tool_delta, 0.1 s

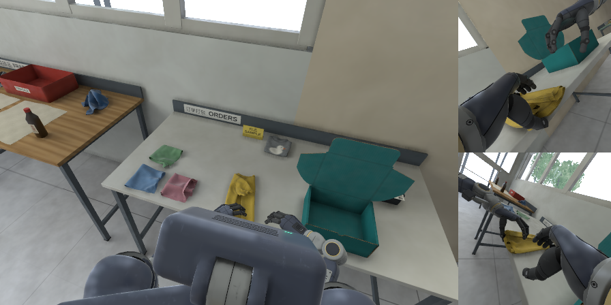R 205 831 487, -44 83 35, -51 -54 67, 65, tips 15 6 125, 21 87 126, 4 87 125, -13 87 122, -27 89 109. L 69 898 570, 62 74 25, -61 67 -42, 76, tips 16 1 124, 21 -90 125, 4 -92 125, -12 -91 121, -26 -86 110. Base. Camera 923, 2 66 75, 100 -4 0

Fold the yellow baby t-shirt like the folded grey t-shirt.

R500500500500500500499t500500500i500500500m500500500r500500500 L500500497500500500497t499496500i500501500m500501500r500505500l499499499
